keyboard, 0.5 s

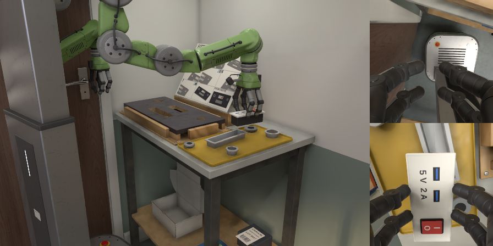R 230 331 1124, 1 100 0, -41 0 91, 48, tips 18 -32 146, 18 33 147, -18 32 146, -18 -32 146. L -375 293 1357, 0 100 0, 74 0 -67, 16, tips 18 16 146, 18 -16 147, -18 -16 147, -18 16 147. Base. Camera 448, 0 32 95, 100 1 0

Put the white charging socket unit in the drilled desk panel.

R> a87 r6 w92 e31 x14 L> a1
